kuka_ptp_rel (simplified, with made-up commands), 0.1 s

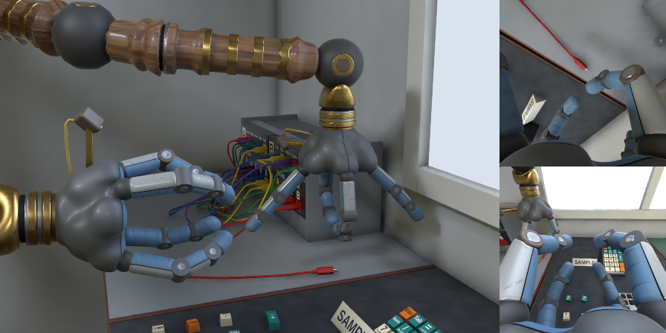R joints 80 90 -139 133 -58 -55 -97, 633 -310 1010, 97 24 -9, 11 -70 -71, 55, tips 0 -37 179, 37 0 179, 0 37 178, -37 0 179. L joints -42 78 86 39 -80 -83 -85, 844 -70 887, 0 0 -100, -4 100 0, 21, tips 0 21 163, 146 0 157, 0 -20 163, -146 0 157. Torso joints 336. Base. Camera 635 -922 1209, 7 97 -23, 100 -8 -3

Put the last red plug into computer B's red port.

R: PTP_REL {A1 0.01, A2 -0.04, A3 0.05, A4 -0.01, A5 0.06, A6 0.05, A7 -0.07}
L: PTP_REL {A1 0.11, A2 -0.29, A3 0.01, A4 -0.18, A5 0.17, A6 0.25, A7 0.05}
L: GRIP(21.3)
